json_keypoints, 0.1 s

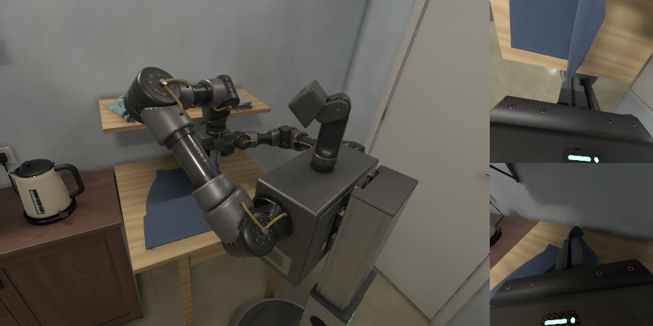R 754 -77 958, 91 22 -36, 24 -97 0, 4. L 408 71 1102, -1 0 -100, -35 -94 0, 3. Base. Camera -195 595 1623, 56 -63 -54, -72 -69 7
{"right": {"points": [645.5, -103.0, 1001.0, 751.4, -64.9, 957.6, 757.1, -88.3, 957.6]}, "left": {"points": [408.8, 70.6, 1221.8, 403.9, 59.8, 1101.8, 412.1, 81.8, 1101.8]}, "base": [0.0, 0.0, 0.000]}

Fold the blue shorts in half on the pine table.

{"right": {"points": [645.8, -103.1, 1000.9, 752.0, -66.1, 957.6, 757.2, -87.5, 957.7]}, "left": {"points": [408.6, 70.6, 1222.2, 403.8, 60.6, 1102.2, 411.5, 81.2, 1102.2]}}
